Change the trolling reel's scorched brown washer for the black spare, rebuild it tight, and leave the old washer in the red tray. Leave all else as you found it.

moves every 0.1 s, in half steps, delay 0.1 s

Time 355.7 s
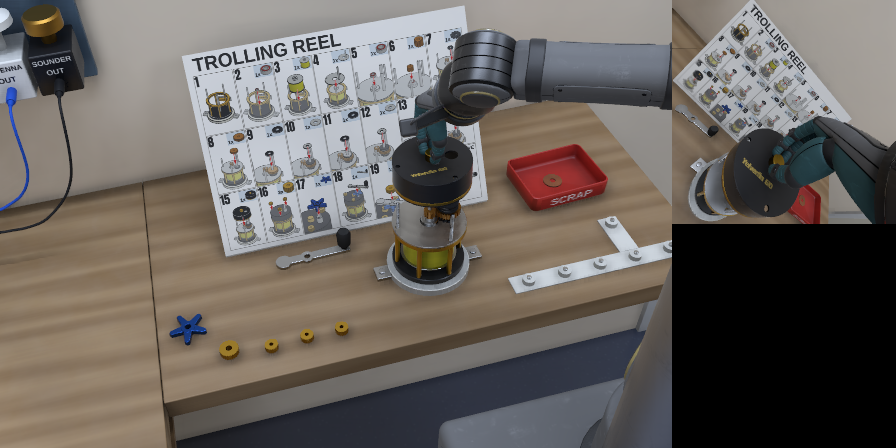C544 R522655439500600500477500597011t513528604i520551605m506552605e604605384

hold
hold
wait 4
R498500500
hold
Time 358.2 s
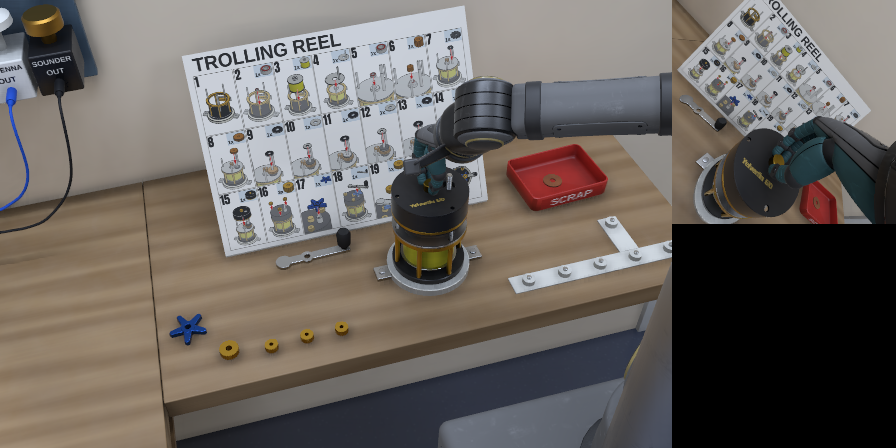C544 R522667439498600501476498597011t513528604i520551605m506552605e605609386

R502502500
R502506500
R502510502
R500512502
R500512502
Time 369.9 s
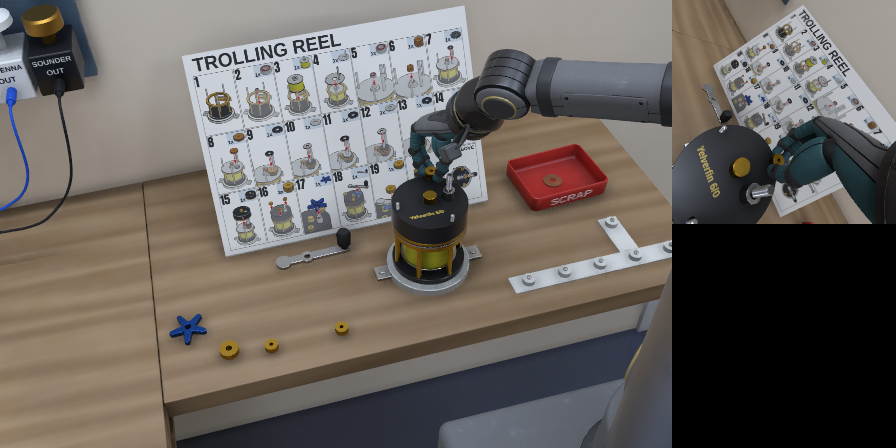C544 R524672451501600499456502590011t513528604i520550605m506551605e602607387

R503502504502640500500e398454523
R503502504502642500500
R503500504502644498500e385504542
R503500504502644498500t501515495i499493498m499496499
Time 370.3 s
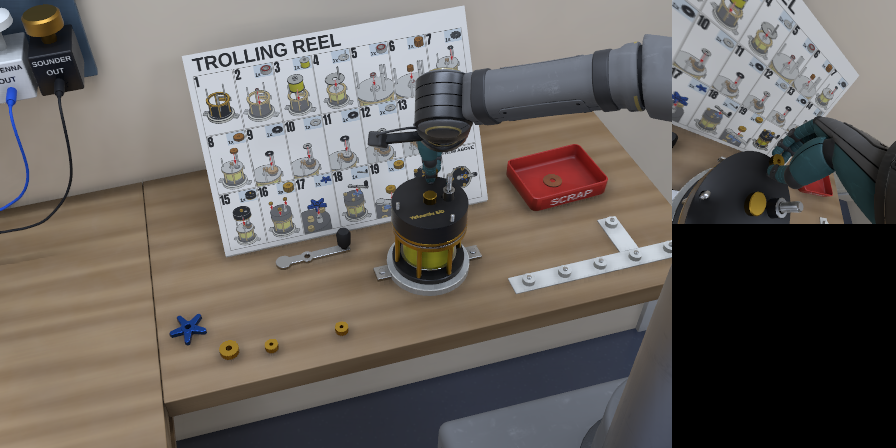C544 R524672451499600499526502597011t513527604i520549605m506550605e589602390

R502502502502644498500
R504502501499644496500
R504504501499644496500e382546522
R504504499497642496500e380544510
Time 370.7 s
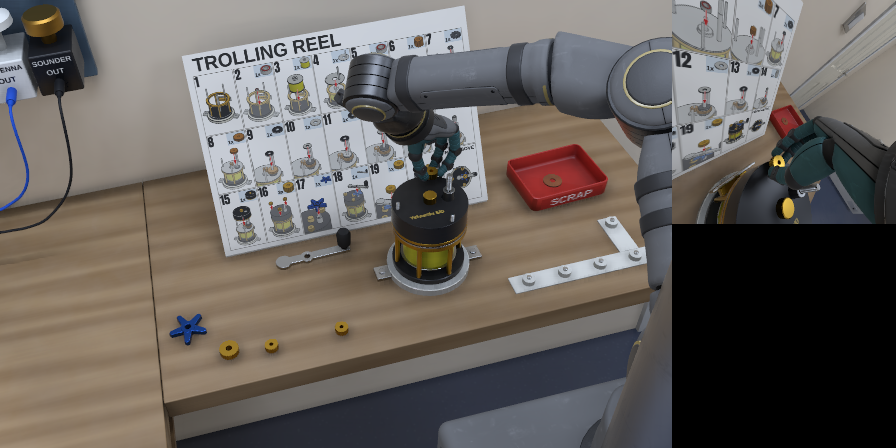C544 R524672451499600500593501536010t511526604i520548605m505550605e565608398

R502500500500610498500e403532500
R500498498500564498500t504515495i499496498m500496498
R500498498502494500500t502506498i499498499m500498499e481474483
R500498500500430500500t500499500i500499500m500499500
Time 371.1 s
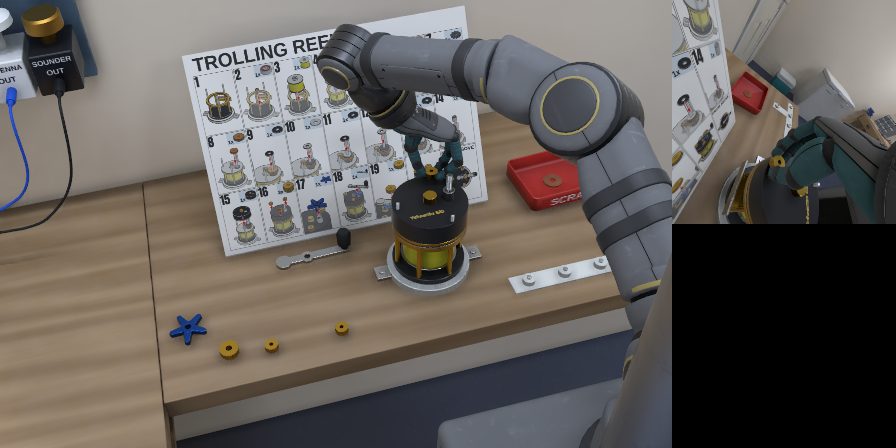C544 R524672451500600500600500492011t511527604i520549605m505551605e553611398

R502498500500386500500t500498500i499500500m500500499
R502498500500366500500t500497501i500501500m500501500
R502500500500360500500t500498500i500502500m500502500e579416448
R502498498500358500500t500496500i500504500m500504500
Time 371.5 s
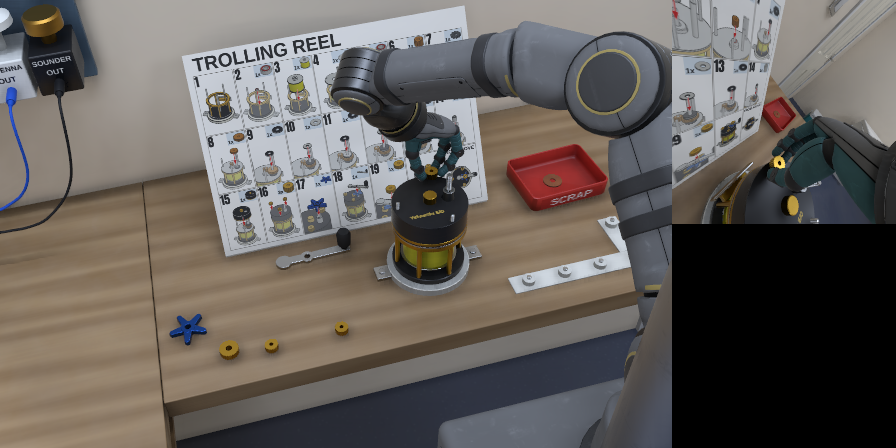C544 R524672451500600500581500559016t511523605i520550605m505552605e563596390

R502500498500358500500e587440444
R502498498500358500500
R500500498500358500500t501500500i500503500m500502500e590476456
R500500498498358502500t501501500i500503500
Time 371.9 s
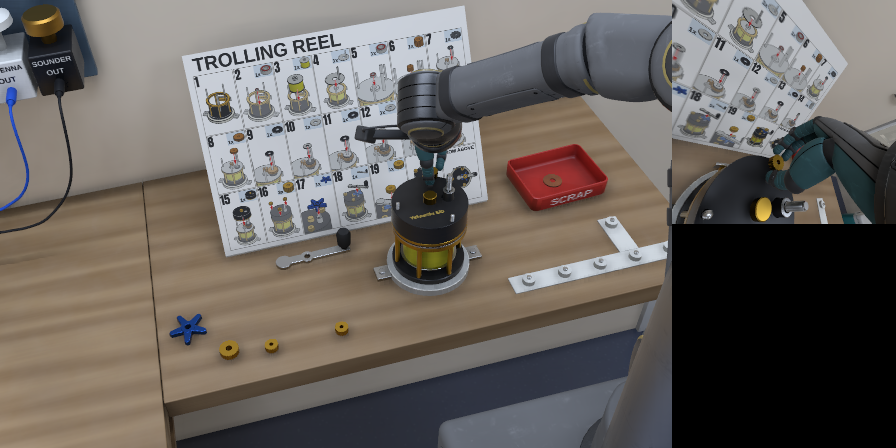C544 R524672451501600500511500599022t511520604i520554605m505556605e576587381

R500500500498362502500
R500496502501368504500t501501500e634584528
R501494506503372504500
R503492508501374504500
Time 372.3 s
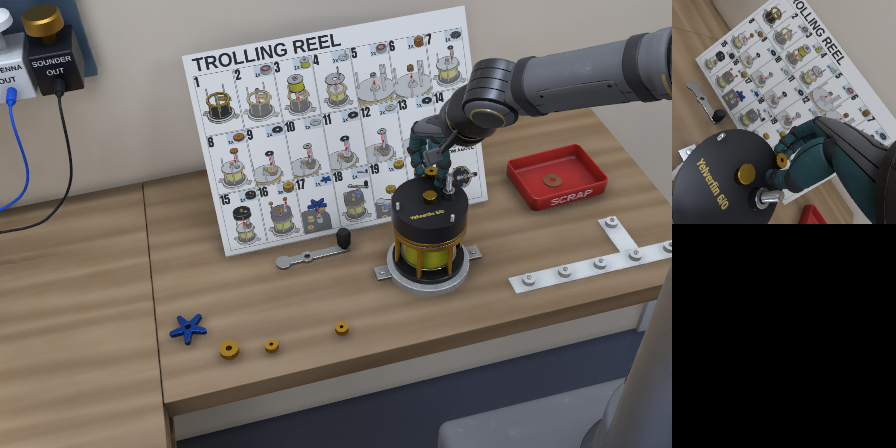C544 R523673450502600499438502578022t512521604i520556605m505556605e596598383

R503494508501372504500
R503496504499366504500
R500500502498360502500e465630566
R500502500498356502500
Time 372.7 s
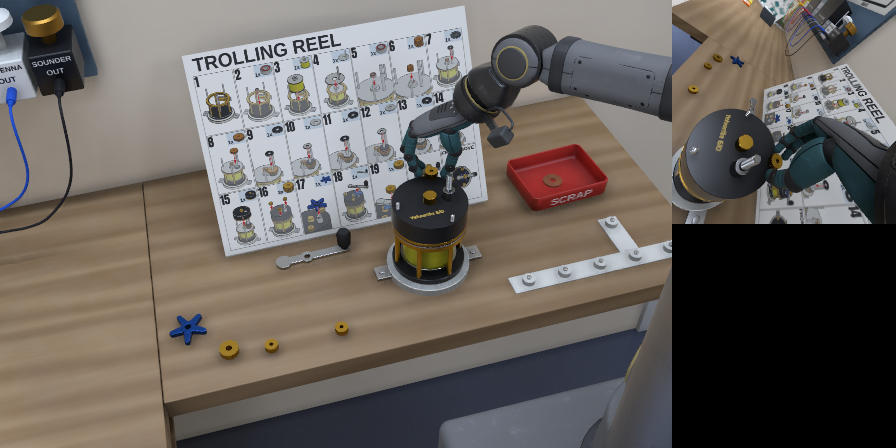C544 R524672451501600501401501513022t512522604i520556605m505557605e603623393

R500502500498356500500t500504500i500497500m501497500
R500502498498356500500t500505500i500496500m501496500
R499500496498370500500i500496500m500496500
R499500496498412500500t500504500i500501500m500495500
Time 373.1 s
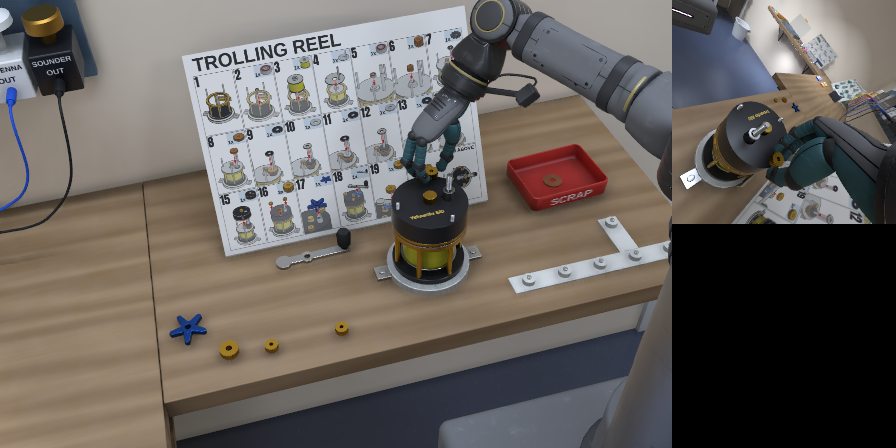C544 R524672451500600501417500444017t512525604i520554605m506554605e589630402

Rt500504500i500501500m500495500
R502498498t500502500i500499500m500500499
Rt501507498i499495499m500498499
Rt501513495i499492498m499495497
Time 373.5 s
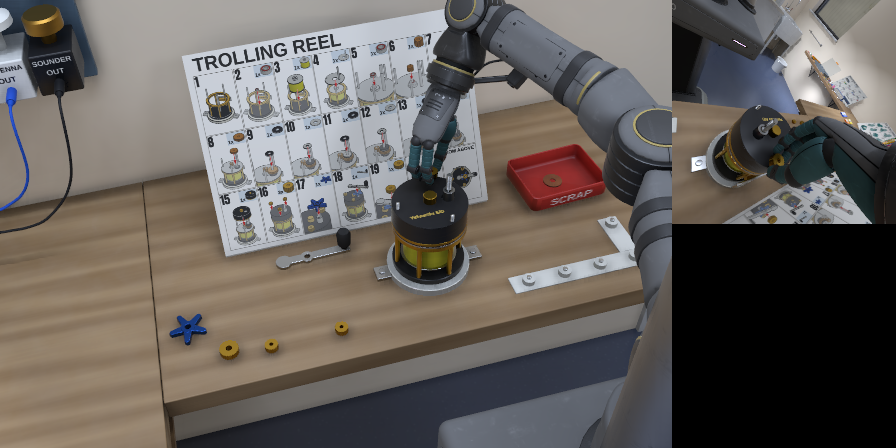C544 R524672451499600500436500423013t513527605i520553605m505552605e576631405

Rt501514495i499493498
R500498500500530498500t501512495e538508494
R500498500500572500500t502513496m500495498
R502498500500610500500t502512496
